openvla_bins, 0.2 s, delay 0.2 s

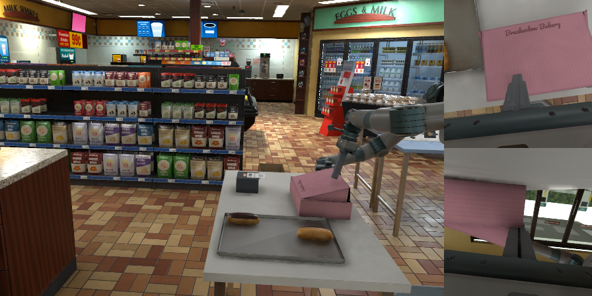R 544 145 1791, -8 21 -97, 100 0 -8, 3. L 488 120 1587, -26 94 24, 8 -22 97, 0. Base. Camera 630, 2 -97 -23

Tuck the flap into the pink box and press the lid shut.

129 127 128 127 130 123 7 129 132 129 128 128 128 0 128 128 128
